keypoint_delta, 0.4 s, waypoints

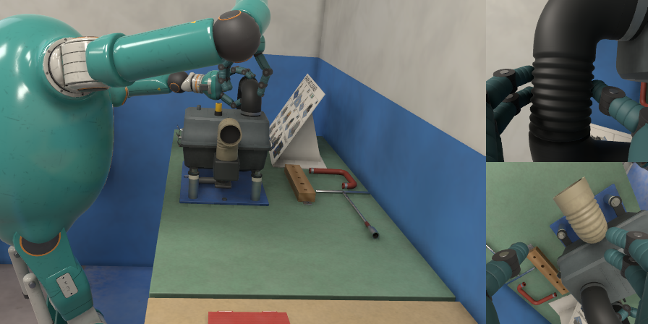R 19 234 1272, -1 100 -1, -90 -1 43, 75, tips 0 -47 145, 12 45 147, -12 45 146. L 37 284 1529, 93 -4 -36, 4 100 -1, 49, tips 0 29 144, 12 -37 147, -12 -37 147. Base. Camera 572, 2 32 95, 100 -7 0

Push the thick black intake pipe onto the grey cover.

R500500499505500499497500503t500500500i500500500m500500500 L501497499498489501500518500t500463483i500537488m500537488 B500500500
